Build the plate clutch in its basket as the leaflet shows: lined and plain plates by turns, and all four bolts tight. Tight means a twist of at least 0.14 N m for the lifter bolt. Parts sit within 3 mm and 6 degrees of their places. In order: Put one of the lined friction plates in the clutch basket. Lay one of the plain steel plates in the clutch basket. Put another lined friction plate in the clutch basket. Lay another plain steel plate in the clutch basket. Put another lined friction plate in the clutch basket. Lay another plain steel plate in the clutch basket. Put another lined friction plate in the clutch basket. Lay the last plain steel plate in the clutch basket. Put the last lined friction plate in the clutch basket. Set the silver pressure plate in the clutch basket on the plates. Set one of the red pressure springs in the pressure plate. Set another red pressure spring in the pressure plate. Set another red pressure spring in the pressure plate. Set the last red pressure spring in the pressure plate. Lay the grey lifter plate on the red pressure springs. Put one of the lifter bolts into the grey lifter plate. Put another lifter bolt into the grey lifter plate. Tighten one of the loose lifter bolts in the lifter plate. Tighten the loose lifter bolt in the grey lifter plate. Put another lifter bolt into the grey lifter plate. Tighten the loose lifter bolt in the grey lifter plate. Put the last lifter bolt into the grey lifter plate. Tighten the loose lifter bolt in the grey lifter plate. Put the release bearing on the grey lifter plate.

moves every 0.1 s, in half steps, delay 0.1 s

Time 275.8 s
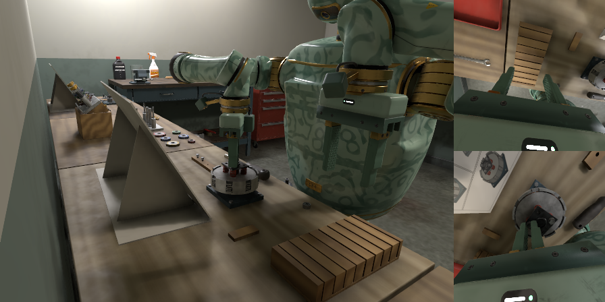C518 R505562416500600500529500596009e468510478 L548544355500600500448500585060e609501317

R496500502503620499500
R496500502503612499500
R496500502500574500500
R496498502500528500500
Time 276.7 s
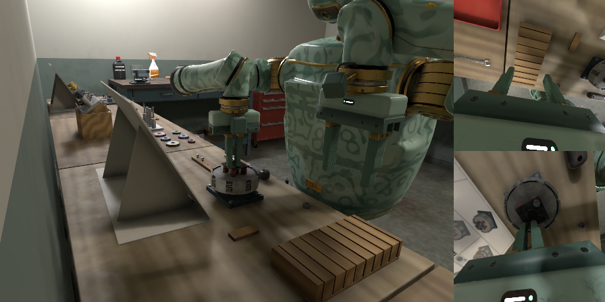C518 R505562416501600500596499528009e468519477 L548544355500600500448500585060e609501317

hold
hold
hold
R500500500500500500500
hold
hold
hold
R500500500500500500500
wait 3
R499500502500494500510
R498498503501482503508
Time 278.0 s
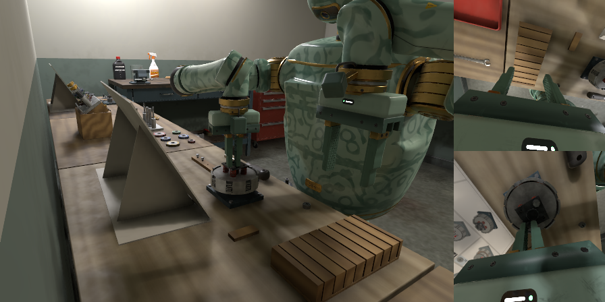C518 R505562416501600500596499528009e468519477 L548544355500600500448500586060e609501317

R498498503501460503500
R501498503499436502500
R502500501499412502500
R500500500499398502500
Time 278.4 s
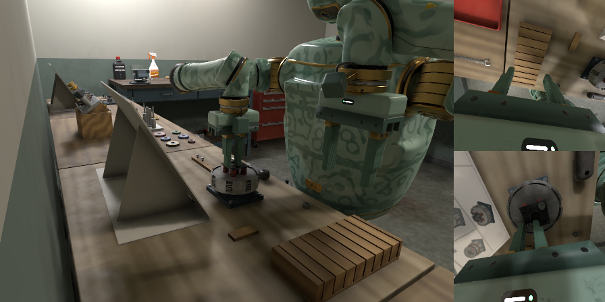C518 R505562416500600500585500553017e468516478 L548544355500600500448500585060e609501317

R500498500500390500500
R500498500500388500500
R502498501499390502500
R502498501499390502500
